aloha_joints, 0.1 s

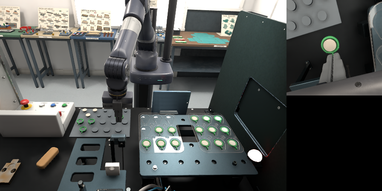R joints 14 53 64 0 63 -14, 605 -133 169, 0 -1 -100, -2 100 -1, 1. Torso joints 573. Base. Camera 1140 -66 646, -83 4 -56, 3 100 4
[0.238, 0.923, 1.114, -0.005, 1.101, -0.253, 0.01, 0.573, 0.000, 0.000, 0.000]

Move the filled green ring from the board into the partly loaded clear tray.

[0.151, 0.934, 1.037, -0.001, 1.169, -0.167, 0.00, 0.573, 0.000, 0.000, 0.000]
